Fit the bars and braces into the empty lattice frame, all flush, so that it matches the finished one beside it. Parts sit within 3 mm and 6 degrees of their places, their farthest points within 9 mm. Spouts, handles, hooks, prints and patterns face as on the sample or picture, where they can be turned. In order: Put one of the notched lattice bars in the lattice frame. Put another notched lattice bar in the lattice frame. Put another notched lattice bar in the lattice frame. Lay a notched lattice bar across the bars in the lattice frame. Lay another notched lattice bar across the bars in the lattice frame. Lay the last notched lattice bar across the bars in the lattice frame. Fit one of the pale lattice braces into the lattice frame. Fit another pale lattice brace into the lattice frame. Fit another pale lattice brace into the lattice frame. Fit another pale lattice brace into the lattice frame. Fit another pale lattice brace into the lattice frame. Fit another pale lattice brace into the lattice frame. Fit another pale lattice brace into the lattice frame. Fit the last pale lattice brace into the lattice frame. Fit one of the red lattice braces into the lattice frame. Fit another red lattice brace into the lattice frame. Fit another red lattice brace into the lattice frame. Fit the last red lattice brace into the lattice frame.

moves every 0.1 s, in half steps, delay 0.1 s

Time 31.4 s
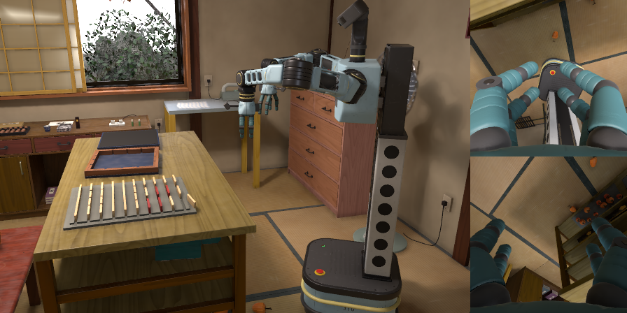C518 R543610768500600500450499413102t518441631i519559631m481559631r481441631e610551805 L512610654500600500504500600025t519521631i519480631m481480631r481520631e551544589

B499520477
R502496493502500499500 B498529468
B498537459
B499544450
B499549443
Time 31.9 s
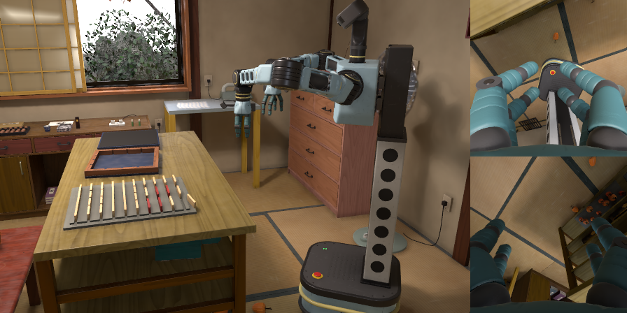C518 R550610764500600500441500420102t518441631i519559631m481559631r481441631e622551791 L507610655500600500516500599025t519521631i519480631m481480631r481520631e535544585

B499555437
B500560432
B500564427
B500566424
R501498497 B500568422
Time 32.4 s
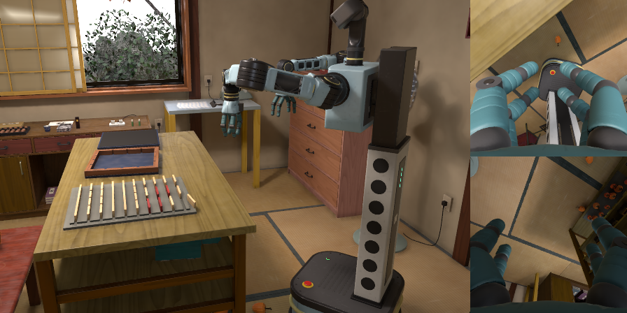C518 R564611754500600500422500437102t518441631i519559631m481559631r481441631e641551761 L494610659500600500540500592025t519521631i519480631m481480631r481520631e504544584

B501569421
B500569421
B500568423
B500565426
B500561430
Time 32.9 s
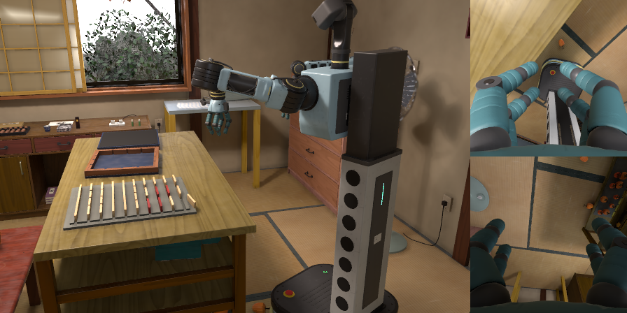C518 R575610737500600500407500462102t518441631i519559631m481559631r481441631e652551722 L481610666500600500565500576025t519521631i519480631m481480631r481520631e469544592

B499557435
B499552441
B499546448
B499539455
B499532464
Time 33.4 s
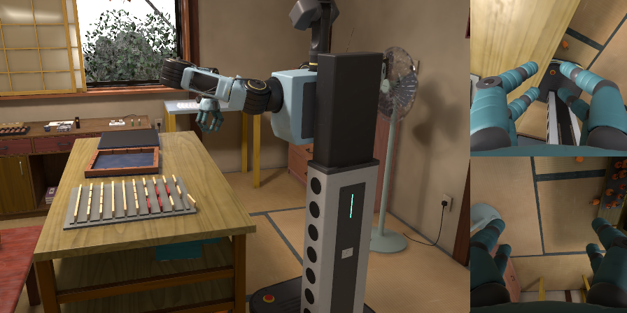C518 R581610723500600500401500484102t518441631i519559631m481559631r481441631e652551692 L473610674500600500580500560025t519521631i519480631m481480631r481520631e446544604

B499524473
B499515482
B500507492
R504500499
hold
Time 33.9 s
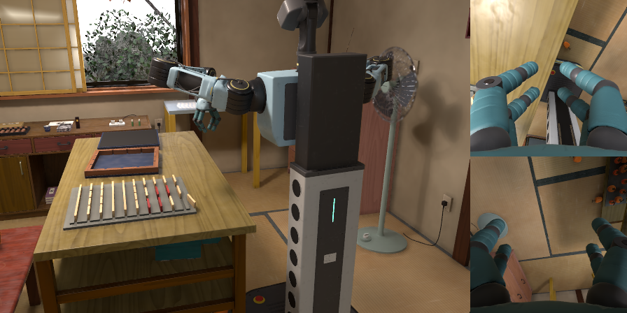C518 R582610718500600500400500491102t518441631i519559631m481559631r481441631e651551684 L471610678500600500584500554025t519521631i519480631m481480631r481520631e440544608

hold
hold
hold
E504501
E524503
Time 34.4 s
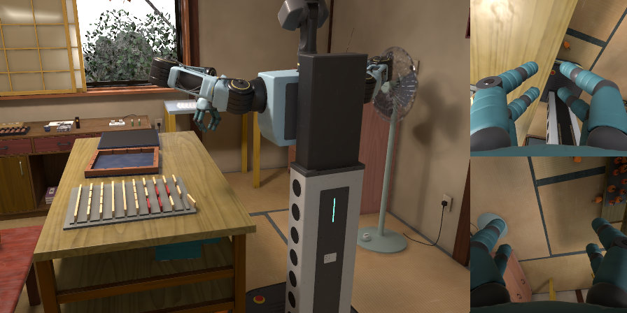C518 R582610718500600500400500491102t518441631i519559631m481559631r481441631e651551684 L471610678500600500584500554025t519521631i519480631m481480631r481520631e440544608

E554506
E589509
E618512
E636514
E640515
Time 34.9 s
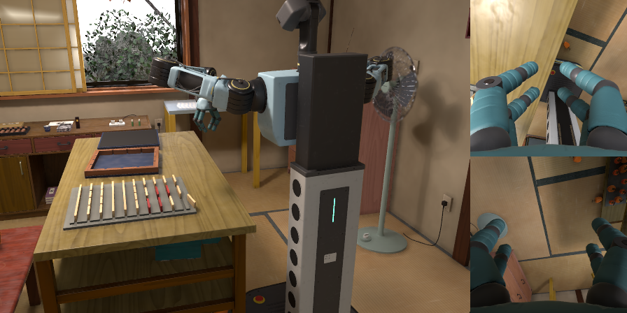C518 R582611718500600500400500491102t518441631i519559631m481559631r481441631e651551684 L471610678500600500584500554025t519521631i519480631m481480631r481520631e440544608

E629513
E605511
E571507
hold
hold
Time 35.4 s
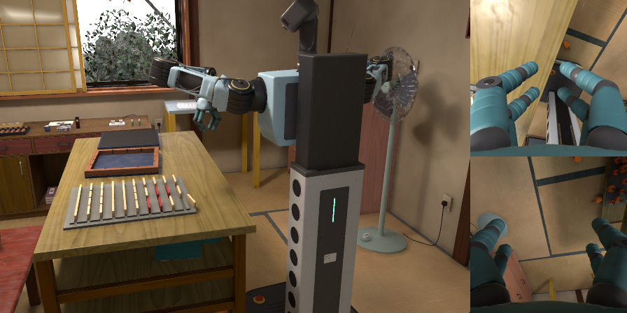C518 R582611718500600500400500491102t518441631i519559631m481559631r481441631e651551684 L471610678500600500584500554025t519521631i519480631m481480631r481520631e440544608

hold
hold
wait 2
L500500498t500501500i500498500m500498500r500501500
L489504496500504500500t500504500i500495500m500495500r500505500
L474508495500508500500
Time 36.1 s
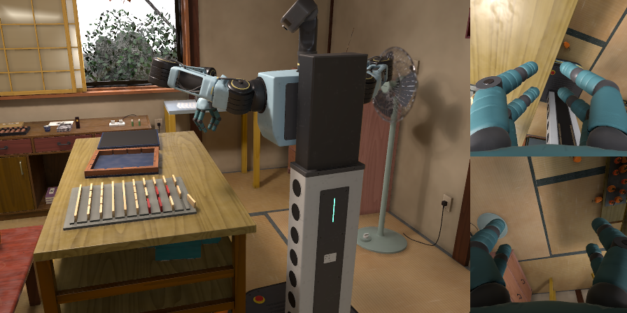C518 R582611718500600500400500491102t518441631i519559631m481559631r481441631e651551684 L471611678500600500585500553028t519522631i519478631m481479631r481521631e440544608

L454516494500512500500
L435524491500516500500
L412532490500518500500
L397536489500520500500
L387540489500520502500
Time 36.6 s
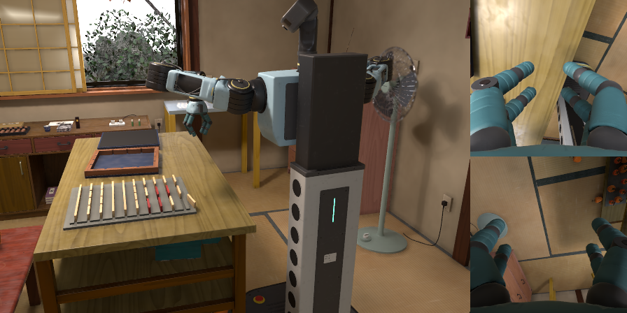C518 R582611718500600500400500491102t518441631i519559631m481559631r481441631e651551684 L456616677501600500590499544033t519525631i519475631m481476631r481525631e438549603

L385542488500520502500
L383544488500520502500e495516485
L383544486500520502500
L387544487500522502500
L395546488500522502500
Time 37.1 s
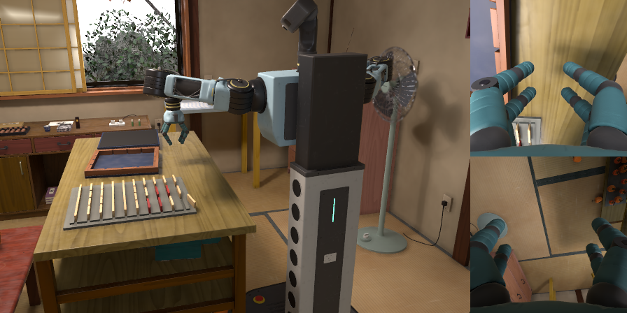C518 R582610718500600500400500491102t518441631i519559631m481559631r481441631e651551684 L432625674501600499595499530033t519525631i519475631m481475631r481525631e436553600

L410544491502520502500
L429540493502518502500
L452532494500516502500
L471524496500512502500
L487514499
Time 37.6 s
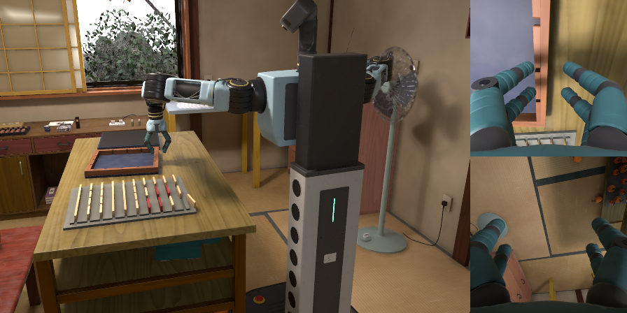C518 R582610718500600500400500491102t518441631i519559631m481559631r481441631e651551684 L418633673501600500599499517033t519525631i519475631m481475631r481525631e436557602

hold
hold
L502500498
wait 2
L500506498500500502500
L498516500
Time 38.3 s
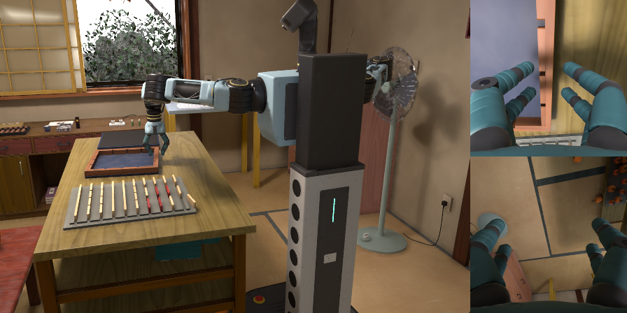C518 R582610718500600500400500491102t518441631i519559631m481559631r481441631e651551684 L417635673500600500599500516033t519525631i519475631m481475631r481525631e436557602

L498528500
L500534500
L500526498
L502514498
hold
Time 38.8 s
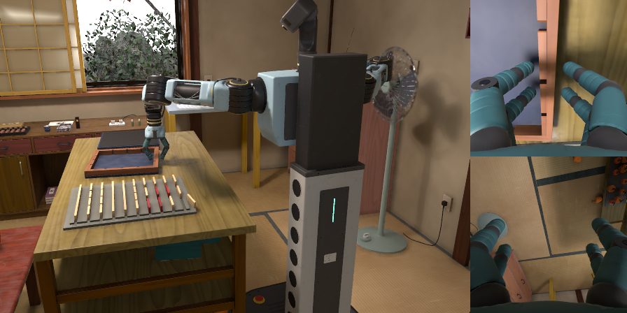C518 R582611718500600500400500491102t518441631i519559631m481559631r481441631e651551684 L416640673500600500599500516033t519525631i519475631m481475631r481525631e437559604

hold
hold
Lt500495500i500505500m500505500r500496500
hold
Lt500495500i500505500m500505500r500496500
Lt500495500i500505500m500505500r500496500
